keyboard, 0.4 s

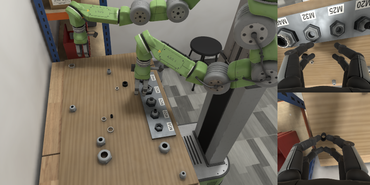R -295 766 1025, 0 100 0, 8 0 -100, 11, tips 18 -14 146, 18 14 146, -18 6 143, -18 -7 143. L 15 748 747, -7 100 1, -1 1 -100, 53, tips 18 35 146, 18 -34 147, -18 -34 147, -18 34 147. Base. Camera 832, 1 72 69, 100 -1 0

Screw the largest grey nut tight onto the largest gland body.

R> d45 r12 s46 q7 x11 thumb 0 1 0 index 0 -2 0 middle 0 -2 -1 ring 0 1 0 L> a44 f1 s104 q34 l1 z6
